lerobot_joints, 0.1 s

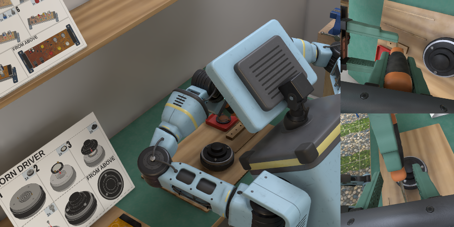R joints 123 61 -72 119 126 -61 -34, 441 -124 210, -1 79 -62, 100 1 0, 50. L joints 127 14 -68 101 -81 77 -90, 441 -94 222, -1 -57 -82, -2 82 -57, 29. Torso joints 310. Base. Camera -456 1145 1360, 55 -58 -60, -76 -64 -7
{"right_j1.pos": 123.1, "right_j2.pos": 60.5, "right_j3.pos": -71.9, "right_j4.pos": 119.2, "right_j5.pos": 126.2, "right_j6.pos": -60.9, "right_j7.pos": -34.2, "right_grip.pos": 45, "left_j1.pos": 127.1, "left_j2.pos": 14.3, "left_j3.pos": -68.1, "left_j4.pos": 101.2, "left_j5.pos": -80.7, "left_j6.pos": 76.9, "left_j7.pos": -89.8, "left_grip.pos": 26, "t1.pos": 310.0, "forward.pos": 0.0, "left.pos": 0.0, "turn_left.pos": 0.0}

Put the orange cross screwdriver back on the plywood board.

{"right_j1.pos": 122.4, "right_j2.pos": 59.2, "right_j3.pos": -72.6, "right_j4.pos": 119.8, "right_j5.pos": 124.2, "right_j6.pos": -59.2, "right_j7.pos": -33.0, "right_grip.pos": 45, "left_j1.pos": 127.1, "left_j2.pos": 14.3, "left_j3.pos": -68.1, "left_j4.pos": 101.2, "left_j5.pos": -80.7, "left_j6.pos": 76.9, "left_j7.pos": -89.8, "left_grip.pos": 0, "t1.pos": 310.0, "forward.pos": -0.1, "left.pos": 0.1, "turn_left.pos": 0.0}
